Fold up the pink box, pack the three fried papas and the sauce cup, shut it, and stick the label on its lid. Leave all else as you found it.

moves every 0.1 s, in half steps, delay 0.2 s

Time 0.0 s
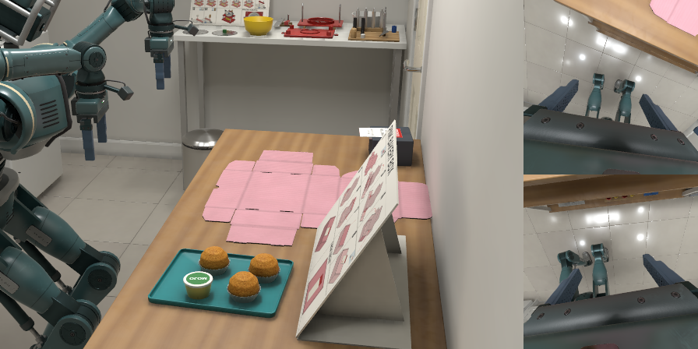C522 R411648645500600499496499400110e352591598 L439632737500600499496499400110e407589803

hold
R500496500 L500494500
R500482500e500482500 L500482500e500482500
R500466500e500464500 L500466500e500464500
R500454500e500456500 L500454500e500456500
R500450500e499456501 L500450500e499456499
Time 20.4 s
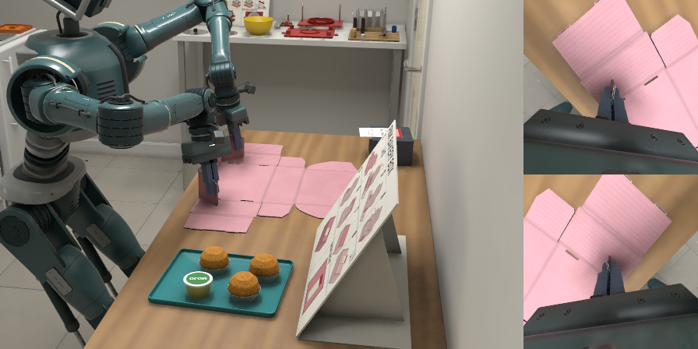C522 R478674643514598485426500433002e438612585 L490673720518598510549500413002e470586780

R513502518500462500500 L506500486500538500500
R513502518500462500500 L505500488500538500500e499498501
R512502519500462500500 L504500486500538500500
R509502519500462500500 L504500486500538500500
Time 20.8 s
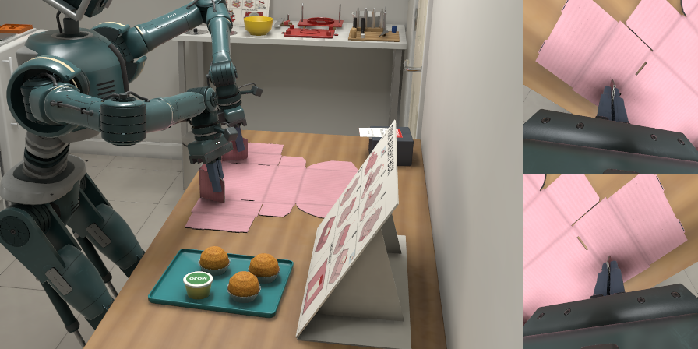C522 R482674647518598490451500413002e439611586 L492673717520598504519500402002e470587781

R509502519500462500500 L501500486500538500500
R507502520500462500500 L499500487500538500500
R504502520500460500500 L499500487500538500500
R503502519500462500500 L498500486500538500500
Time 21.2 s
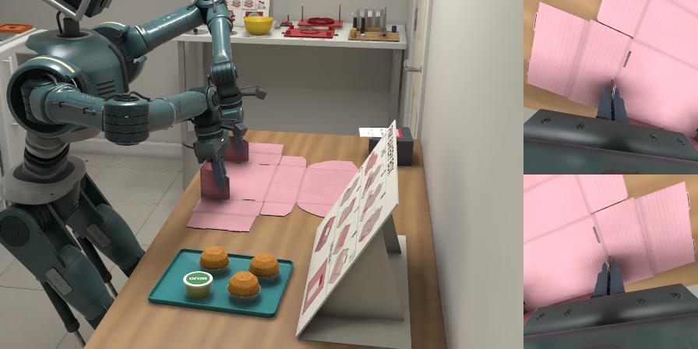C522 R484674652520598495478500402002e440611587 L493673714520598498490500400002e470588781

R500502518500462500500 L495500486500538500500
R499502517500462500500 L495500486500538500500
R498502515500462500500 L492500485500538500500e500500500
R496502517500462500500 L491500487500538500500e500498500
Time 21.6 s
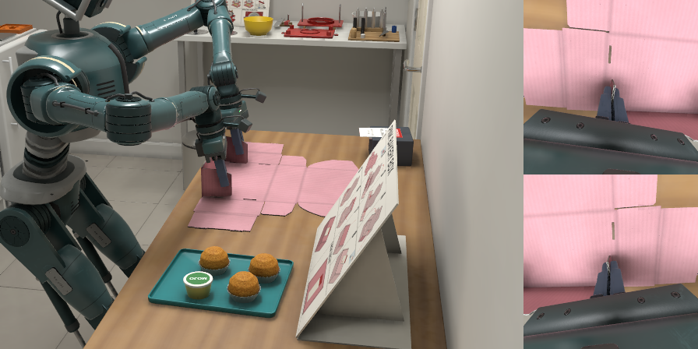C522 R484674655521598501503500400002e441611588 L492673711519598493466500406002e471590782

R495502515500462500500 L491500487500538500500
R492502515500462500500 L489500488500538500500
R492502515500462500500 L489500488500538500500
R491502514500460500500 L488500489500538500500
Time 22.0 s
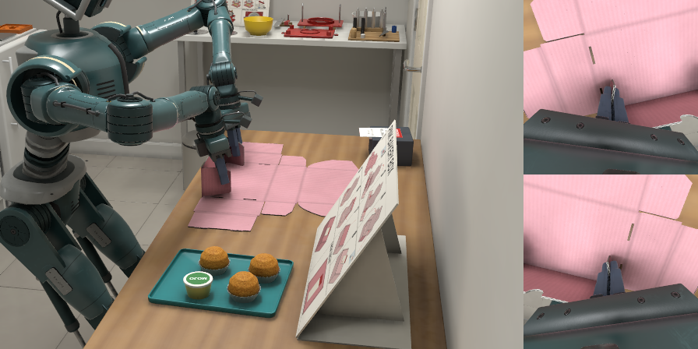C522 R484674659520598506531500405002e441612588 L490674708517598488441500420002e471590782

R491502514500460500500 L488500489500538500500
R489502512500462500500 L488500492500538500500
R487502512500462500500 L486498494500538500500
R485502510501462501500 L485500495500538500500
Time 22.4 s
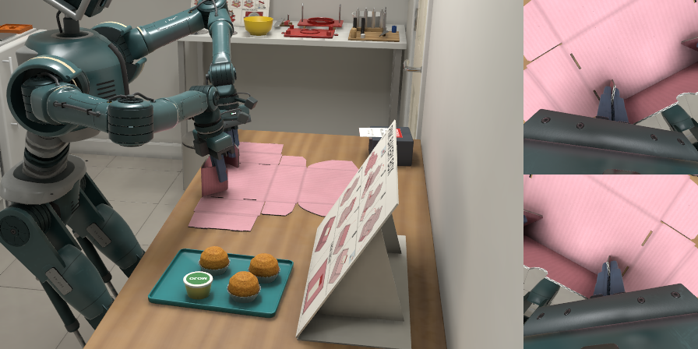C522 R482674663518598512557500418002e442612589 L488674705513598483420500440002e472592782

R484502509501462501500 L482500495500538503500
R484502509501462501500e499496499 L483500496500538503500e498502504
R485502508500464500500 L485500498500536500500
R490502504500476500500 L489500499500524500500
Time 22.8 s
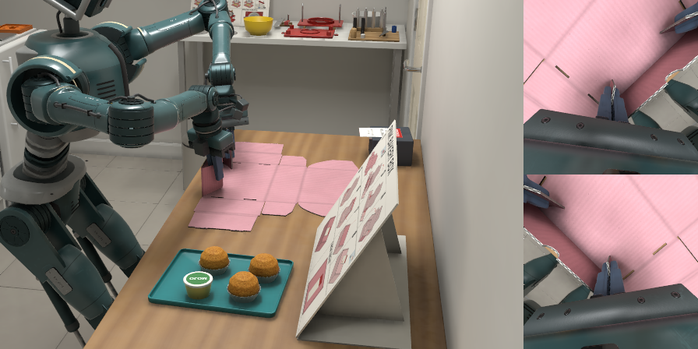C522 R479674666513598516578500437002e442613589 L484673703508598481407500464002e472594783

R494502500500488500500 L494498500500514500500
R503502497500504500500 L504498502499496501500
R509502492500520500500 L511500503499480501500
R513502488500532500500 L515500505499470501500
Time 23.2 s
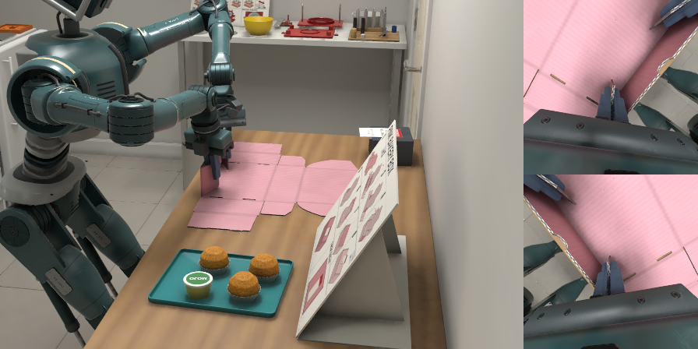C522 R478674667511598518585500448002e442612589 L483674703505598480403501476003e472593783

R515502484500536500500 L515500508500464500500
R515502484501538501500 L516498509500462500500
R514502482500538500531 L516498512500462500531
R511502482500538500500 L516500512500462500500e497490503
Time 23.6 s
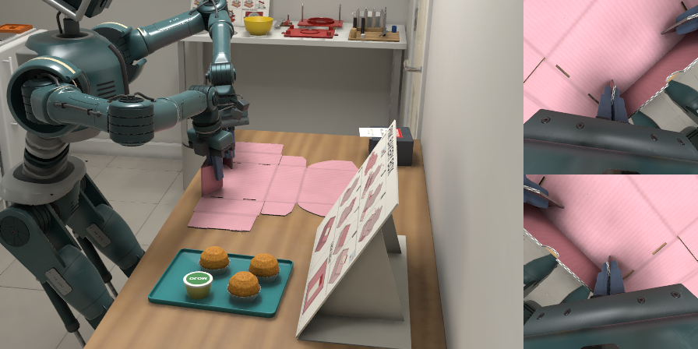C522 R480674665515598515573500431002e442612589 L485674703509598481410500457002e472593782

R509502484500538500500 L513500512499462499500e496486501
R509500484501538499500 L512500511499462499500
R508500485501538499500 L512500511500462500500
R508500485500536500500 L512500513500464500500
